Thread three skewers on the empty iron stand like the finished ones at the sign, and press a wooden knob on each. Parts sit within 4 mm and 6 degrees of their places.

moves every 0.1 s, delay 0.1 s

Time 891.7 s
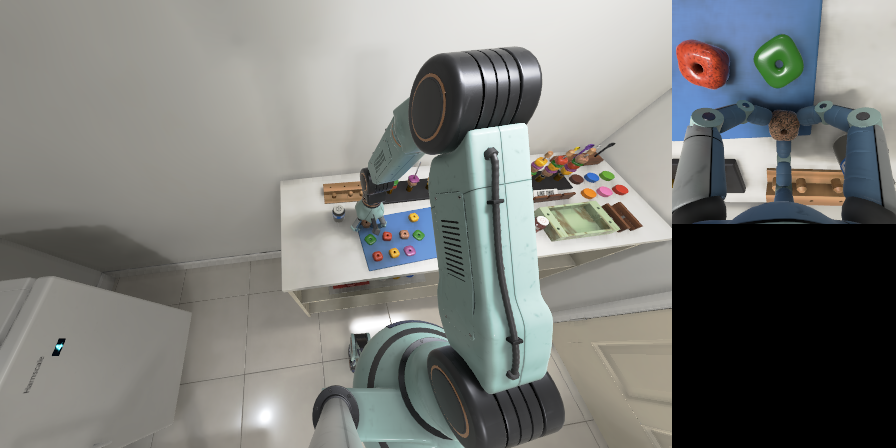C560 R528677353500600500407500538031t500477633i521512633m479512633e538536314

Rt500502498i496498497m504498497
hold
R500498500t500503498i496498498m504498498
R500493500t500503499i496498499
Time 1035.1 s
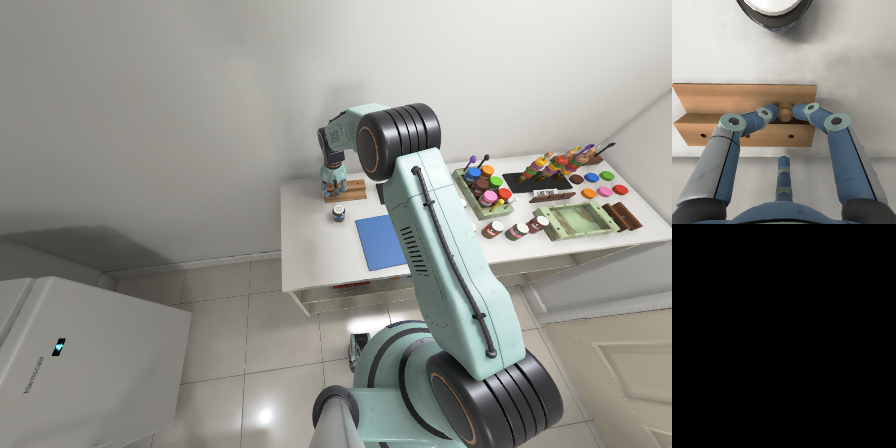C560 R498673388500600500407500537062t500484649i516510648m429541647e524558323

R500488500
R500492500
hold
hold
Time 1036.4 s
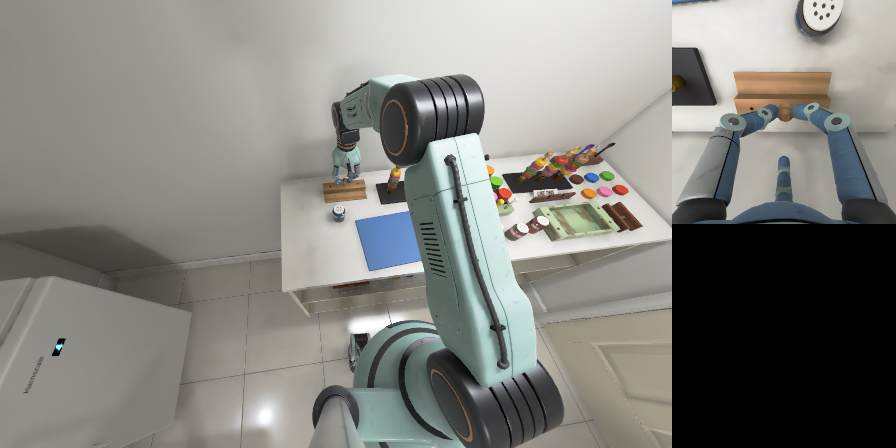C560 R511653390500600500408500538062t500484649i516510648m429541647e532545319

R545467505
R545467505
R546468505
R546470505
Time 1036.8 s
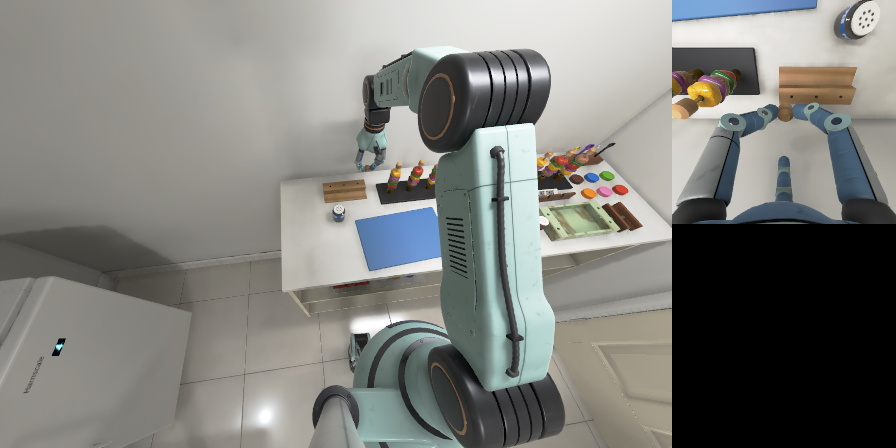C560 R530639392500600500408500538062t500484649i516510648m429541647e542537315

R549475506
R551480506
R553488506
R554495507
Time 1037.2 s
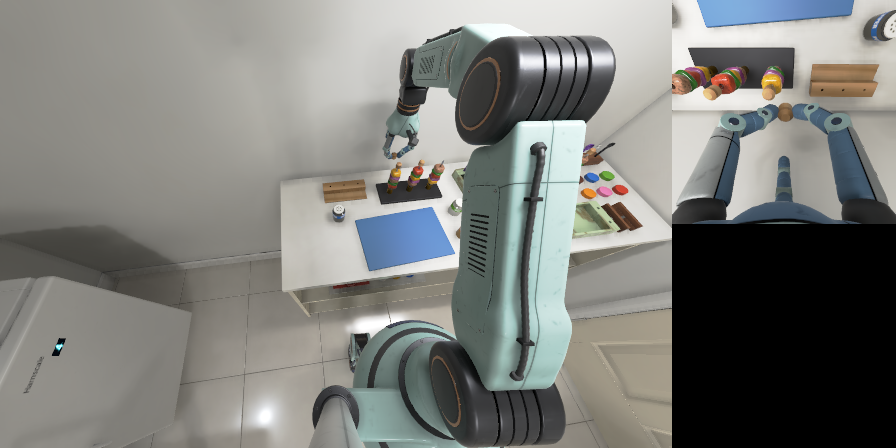C560 R551628394500600500408500538062t500484649i516510648m429541647e552533313

R555502507
R555505507
R551506506
R545506505
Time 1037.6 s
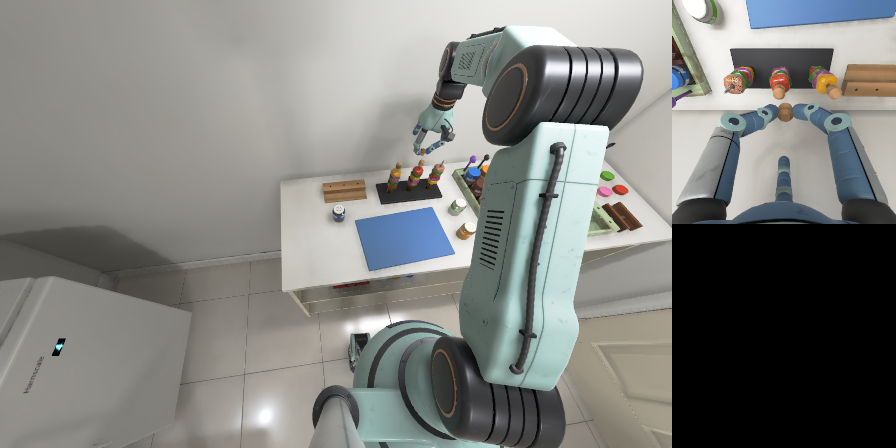C560 R575627397500600499408500538062t500484649i516510648m429541647e563537315

R537506504
R528505504
R518504502
R509502501
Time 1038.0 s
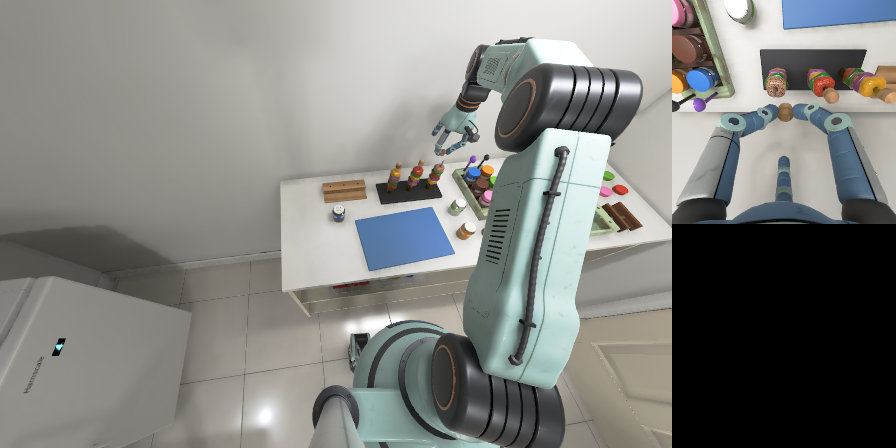C560 R591630399500600499408500538062t500484649i516510648m429541647e571543318

hold
hold
R500500500
hold
hold
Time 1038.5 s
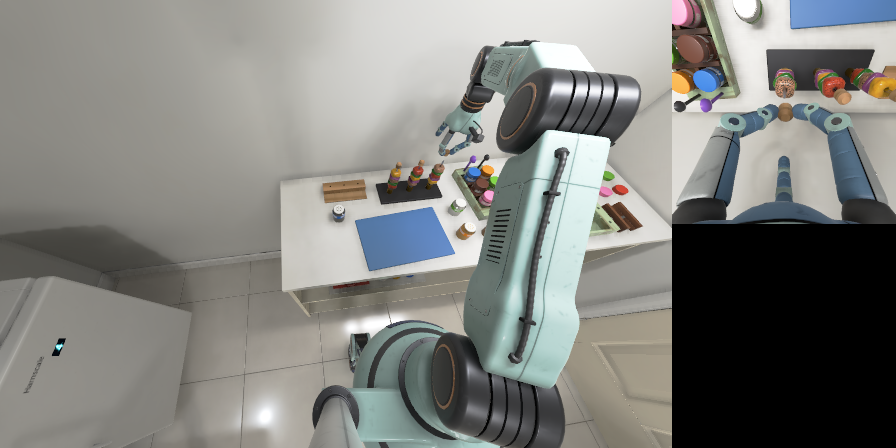C560 R594630399500600500408500538062t500484649i516510648m429541647e572544318

hold
R500501499
R500503499
R501504498
R501504498
R501503498
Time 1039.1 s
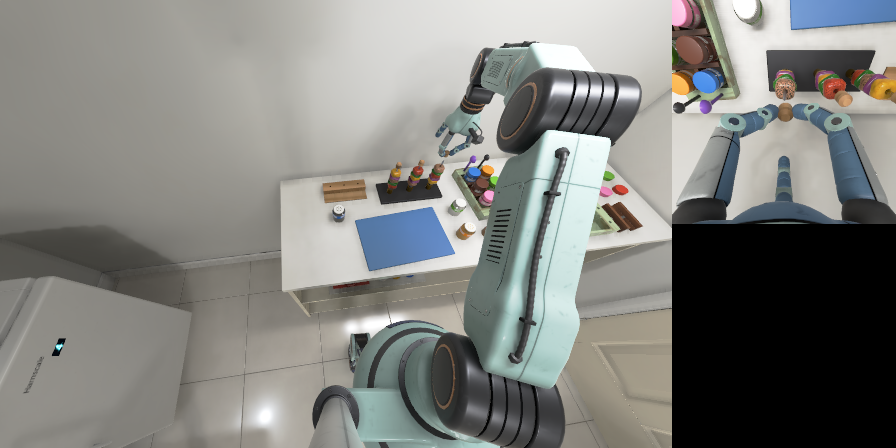C560 R594631399500600499408501538062t500484649i516510648m429541647e572543318

R501504498
R501504499
R500505499
R500505499
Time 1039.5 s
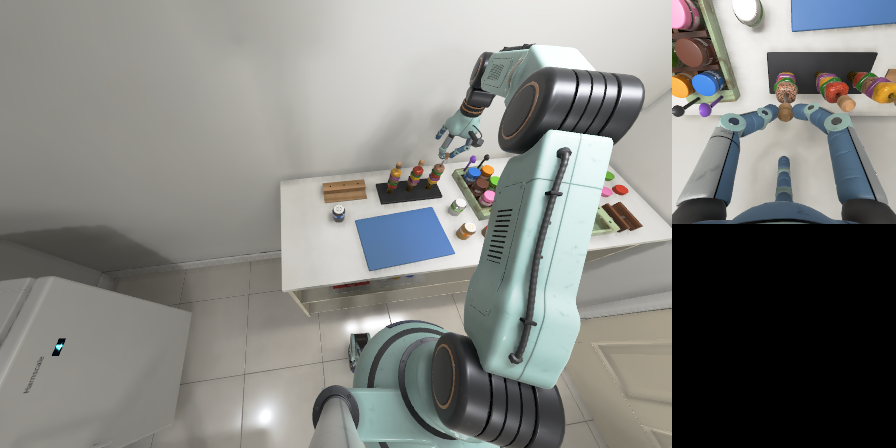C560 R594633398500600500408500538062t500484649i516510648m429541647e573543318

R500504500
R500504501
R500503500
R500502500
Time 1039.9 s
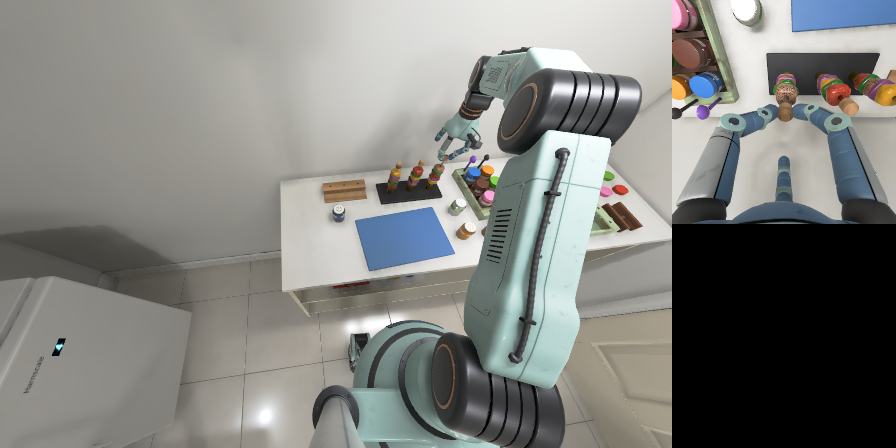C560 R594635398500600499408500538062t500484649i516510648m429541647e573544318

R500502500
R500503500
R499503500
R499503499
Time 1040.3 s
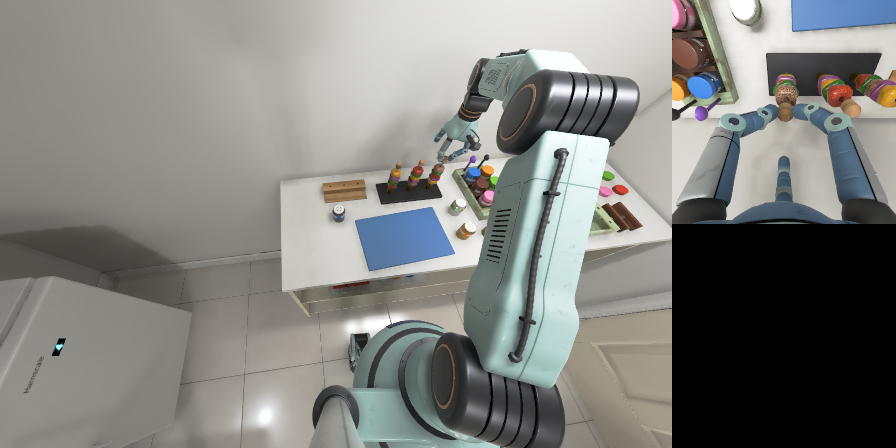C560 R594636398500600500408500538062t500484649i516510648m429541647e573544319

R499503499
R498502499
R497501498
R497500498
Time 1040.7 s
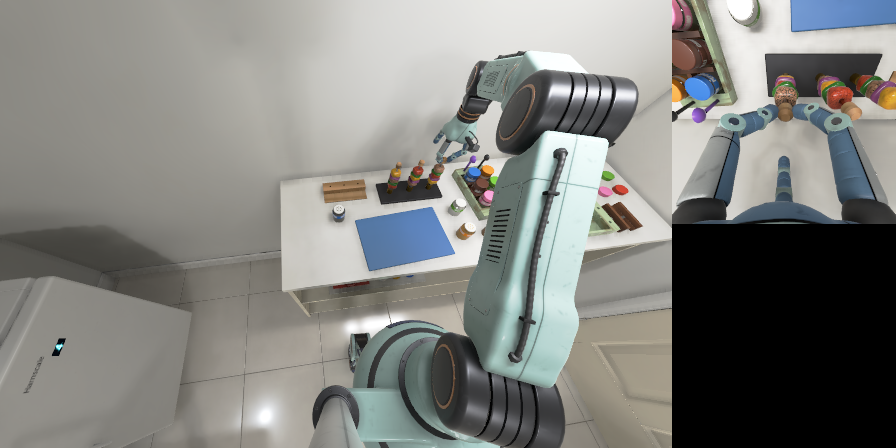C560 R594637397500600499408500538062t500484649i516510648m429541647e572544319

R498500498
hold
R499500499
R500500500
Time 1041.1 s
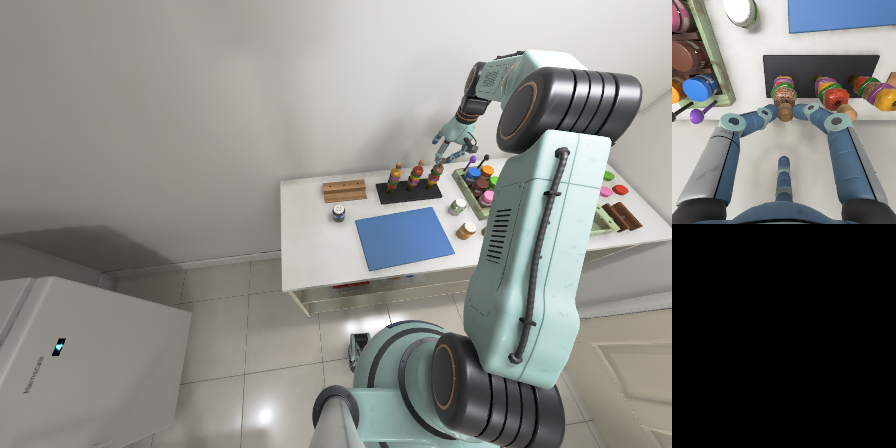C560 R593637397500600500408501538062t500484649i516510648m429541647e572543318

R502500501
R503500502
R503500502
R502500502
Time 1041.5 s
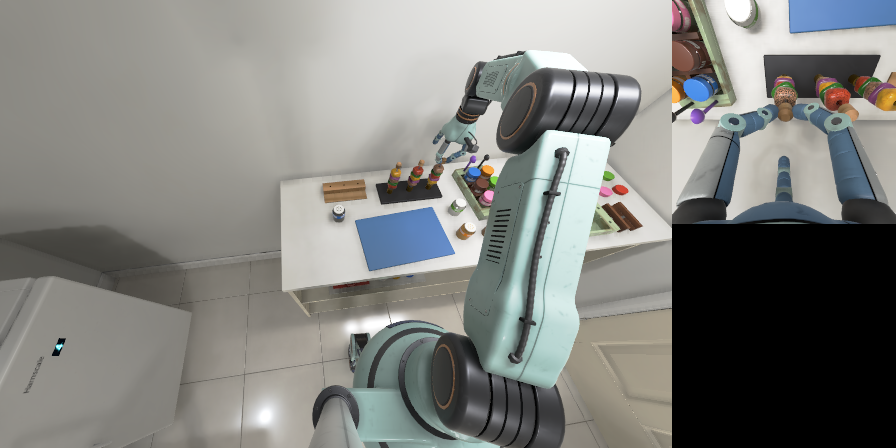C560 R593637397500600499408500538062t500484649i516510648m429541647e572544318

hold
hold
hold
Rt500498500i502501500
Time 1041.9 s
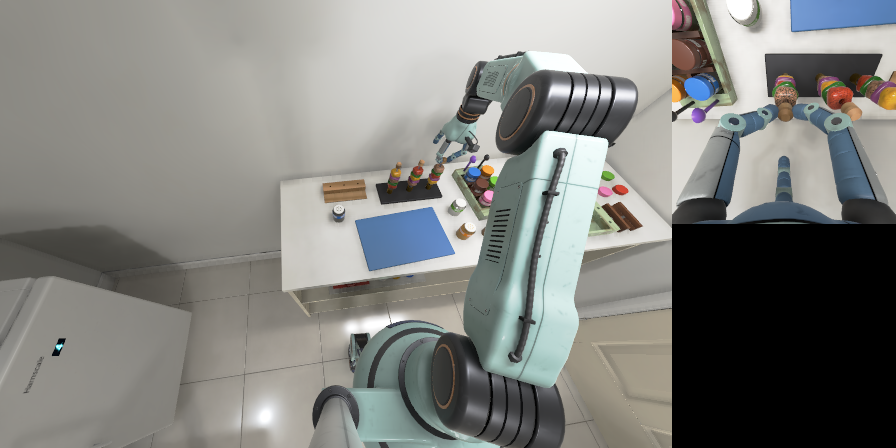C560 R594637398500600500408500538062t500484649i516510648m429541647e572544319

Rm505497502
Rt500498500
Rt500498500i502501500m505497502
Rt500497500m505497502
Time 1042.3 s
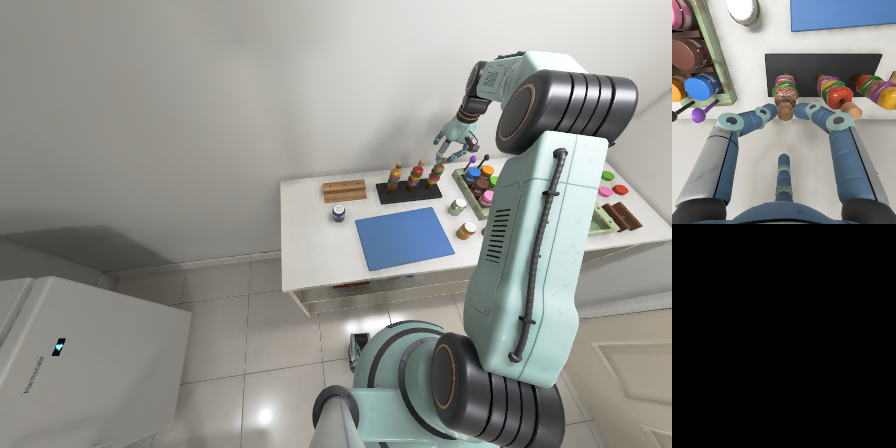C560 R594637398500600500408500538061t500482649i518511648m433539648e572544319

Ri502501500m505497502
Rt500498500i502500500m505497502
Rt500498499i502500499m505497501
Rt500498499i502501499m505497501
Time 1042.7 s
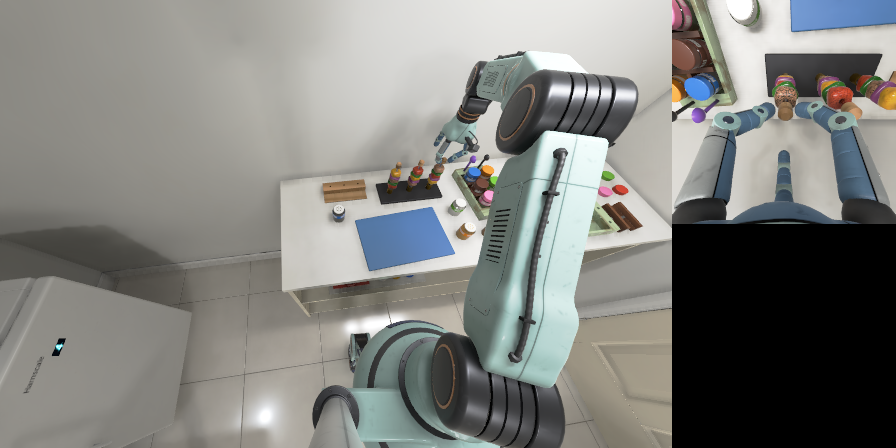C560 R594637398500600500408500538061t500479649i520512648m438536650e572544319

Rt500498499m505497501
Rt500498499i502501499m505497501
Rt500498499i502501499m505497501
Rt500487499i510505499m521488497
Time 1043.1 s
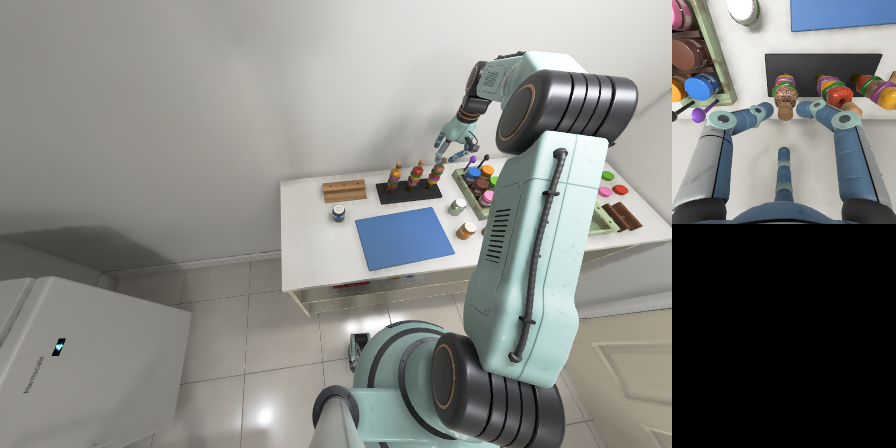C560 R594637398500600500408500538059t500477647i521513647m444532651e572544319

Rm524486495
Rt500490500
hold
hold
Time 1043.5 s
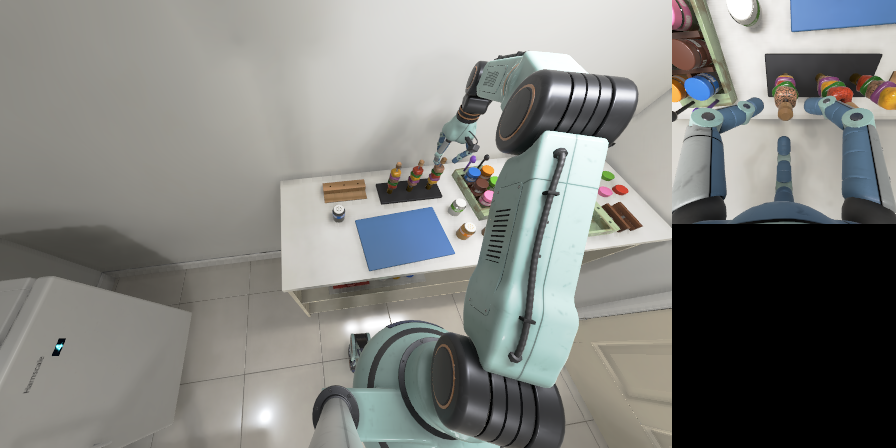C560 R594637398500600500408500538056t500465647i530517646m467519647e572544319

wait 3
R500502498
R500504497
R500506496
R500509496501500500500
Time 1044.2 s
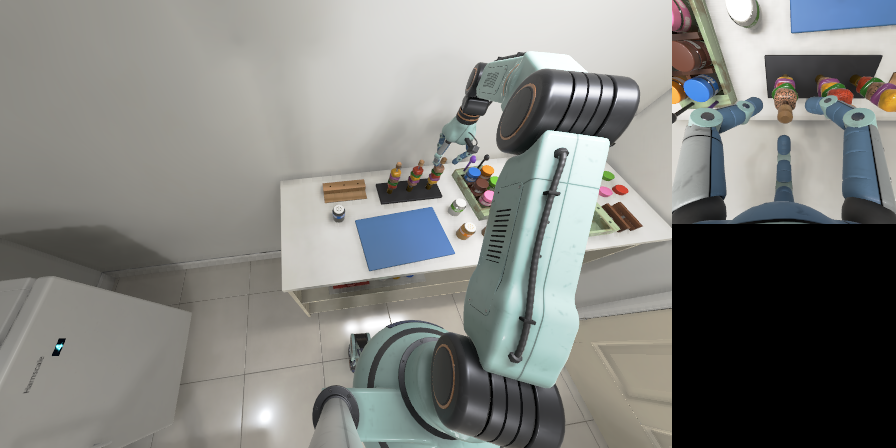C560 R594638397500600500408500538056t500464647i531518646m468518646e572544318

R500512497
R500514499
R500519500
R500524501
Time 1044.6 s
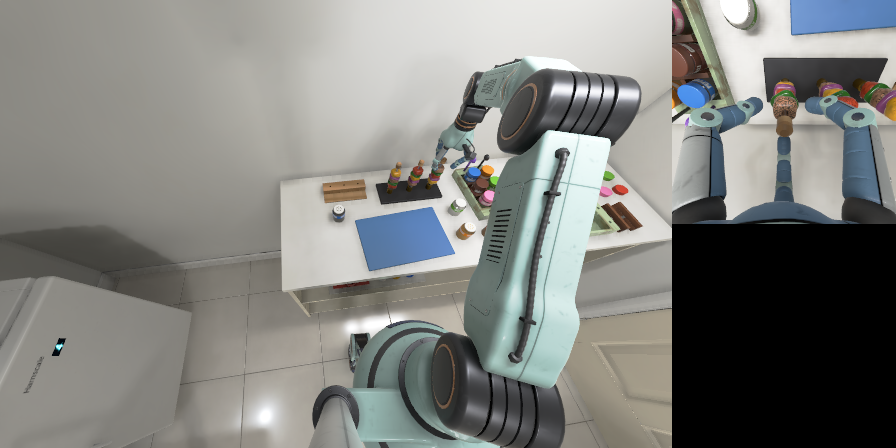C560 R594643396500600500408500538056t500464647i531518646m468518646e573544319

R500526501
R499527500
R500523500
R500520499
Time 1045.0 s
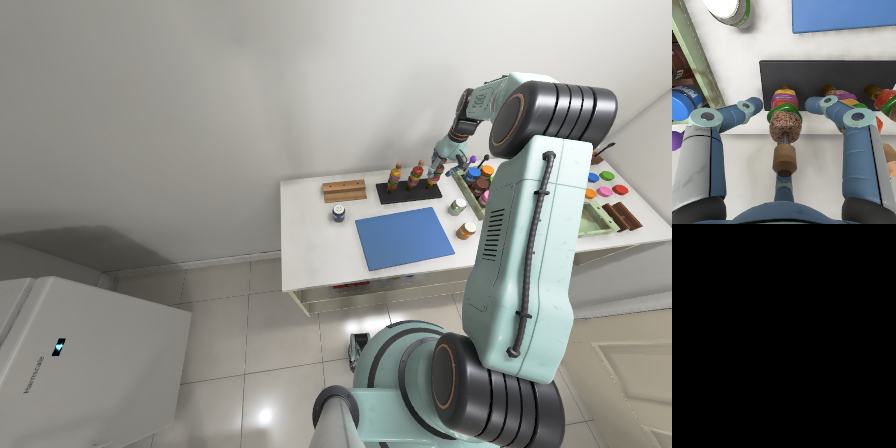C560 R594654396500600500408500538056t500464647i531518646m468518646e573549321

R500514500
R500510500
R500508500
R500509500
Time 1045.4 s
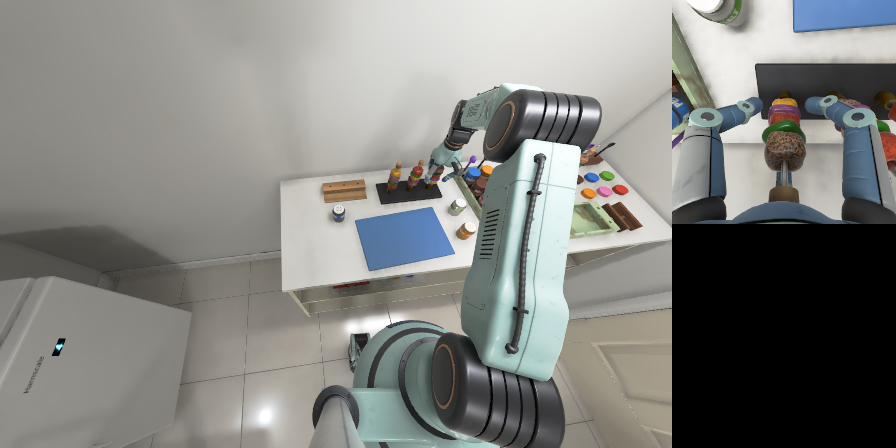C560 R594660396500600500408500538056t500464647i531518646m468518646e574553323

R500512500
R500515500
R500515499
R500517499
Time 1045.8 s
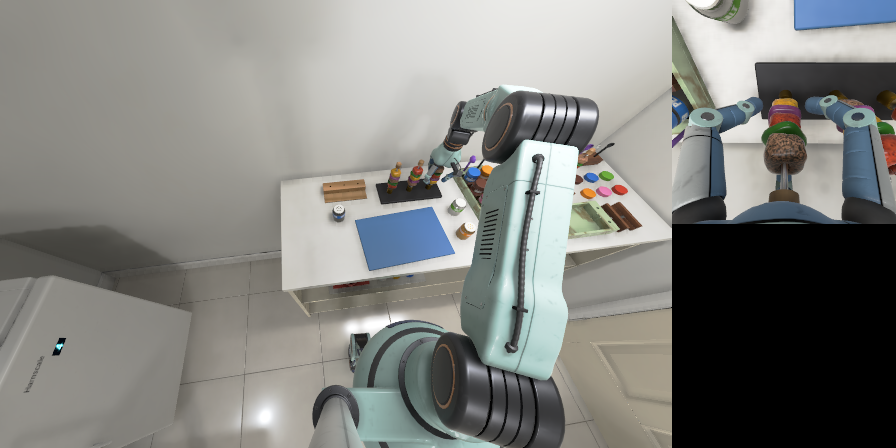C560 R594661397501600501408500538056t500464647i531518646m468518646e574553324

R500517499
R500516499
R500512499
R500507499
R500501499
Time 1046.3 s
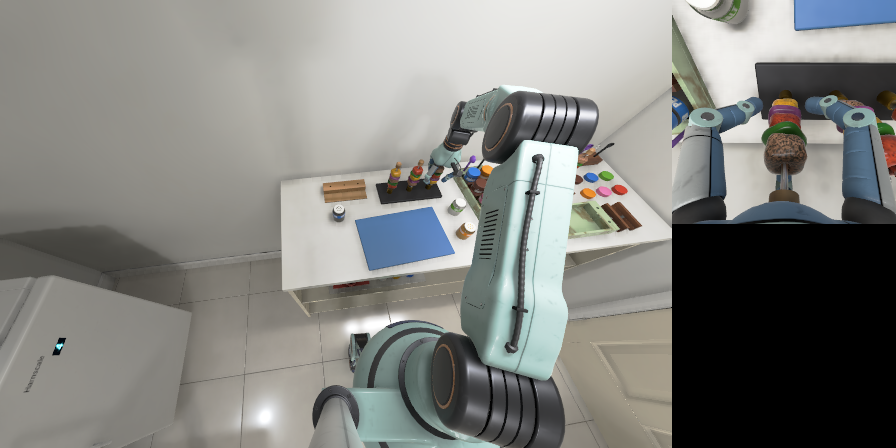C560 R594661397501600501408500538056t500464647i531518646m468518646e574553324

R500494500
R500485500
R500476500
R500468499
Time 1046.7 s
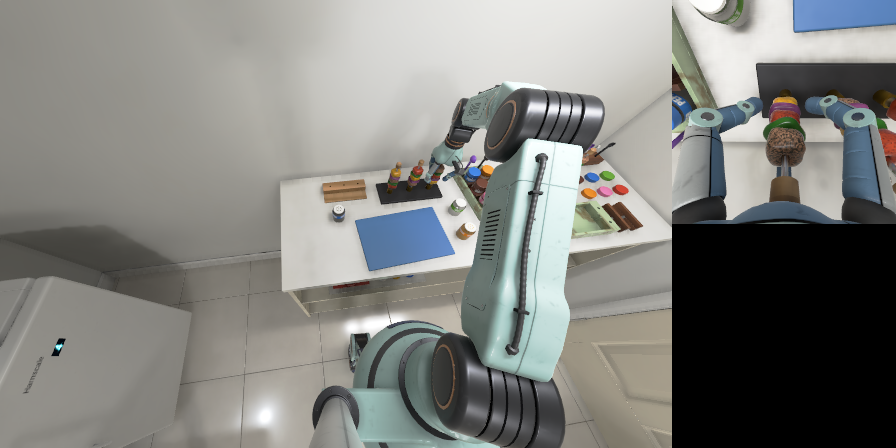C560 R594657396500600501408500538056t500464647i531518646m468518646e574551322

R500463500
R500463500
R500466500
R500472500
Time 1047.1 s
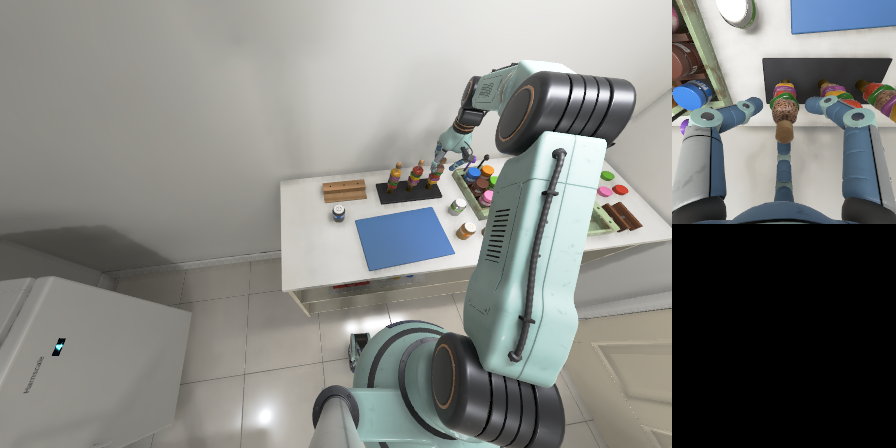C560 R594643396500600501408500538056t500464647i531518646m468518646e573544319

R500480500
R500489500
R500495500
hold
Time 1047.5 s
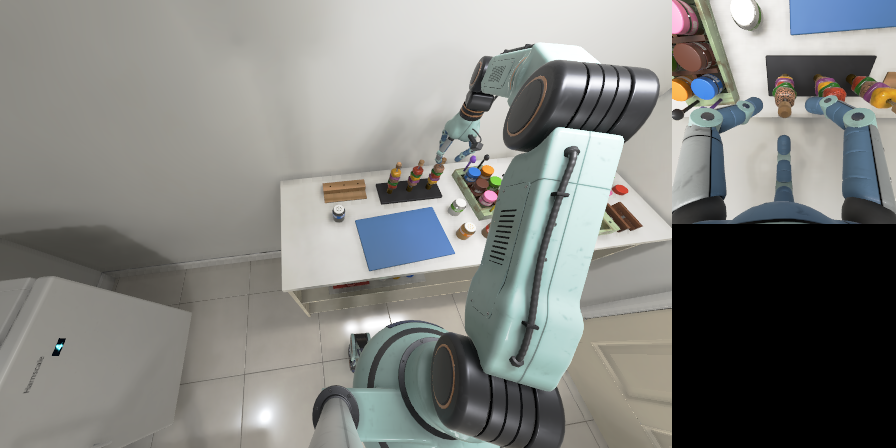C560 R594633396500600501408500538056t500464647i531518646m468518646e572541316

hold
hold
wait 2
R493496500
R486492501
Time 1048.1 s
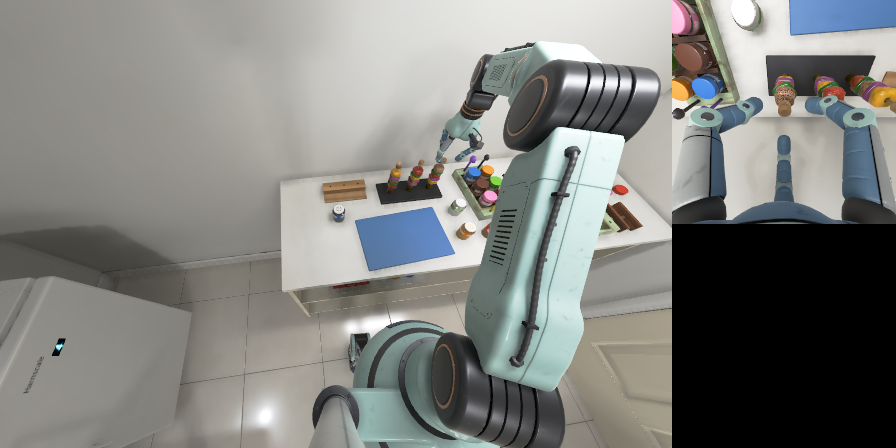C560 R593633396500600500408500538056t500464647i531518646m468518646e572541316

R479487501
R475484501
R471482502499500501500
R471482502
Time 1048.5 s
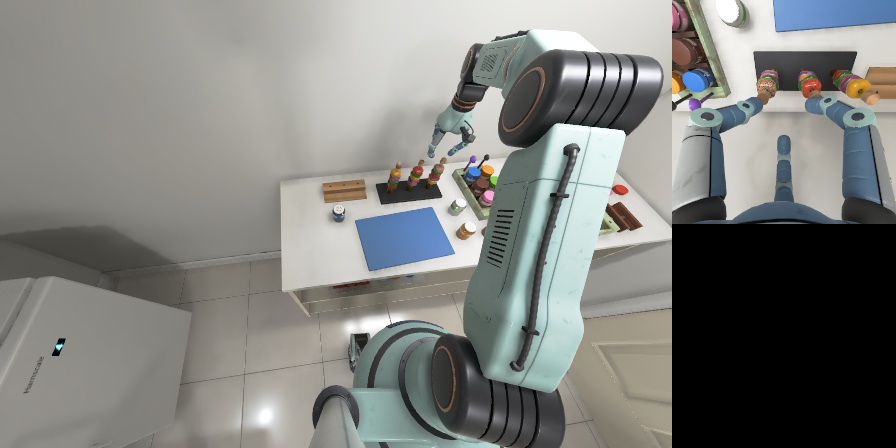C560 R584627396500600500408500538056t500464647i531518646m468518646e568537315

R475484502
R481488502
R488493501
R493496500
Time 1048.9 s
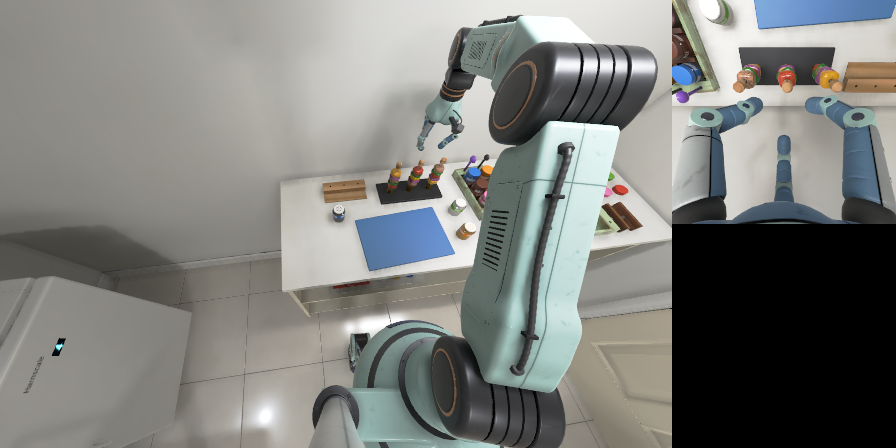C560 R574621397500600500408500538056t500464647i531518646m468518646e563535314

hold
hold
hold
hold
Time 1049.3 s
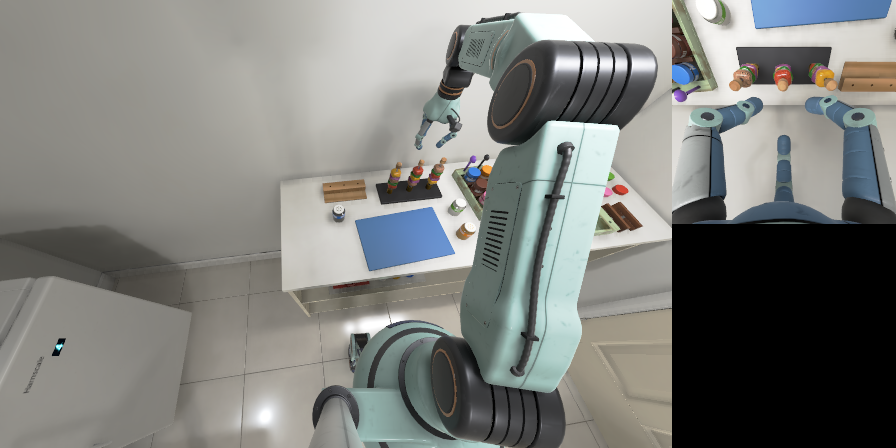C560 R573620397500600500408500538056t500464647i531518646m468518646e562535314

hold
hold
hold
hold
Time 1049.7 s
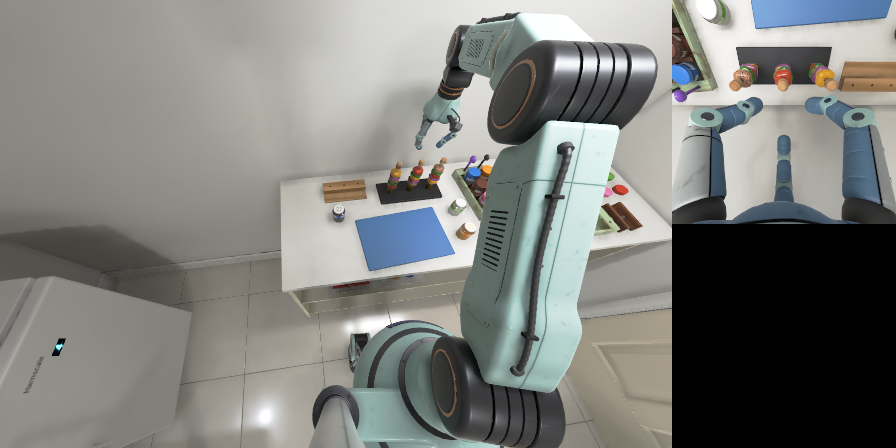C560 R573620397500600500408500538056t500464647i531518646m468518646e562535314

hold
hold
hold
hold
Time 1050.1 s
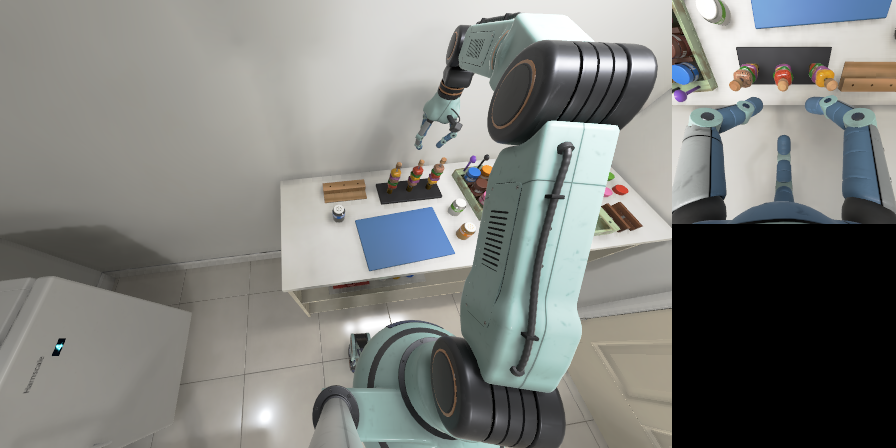C560 R573620397500600500408500538056t500464647i531518646m468518646e562535314

done
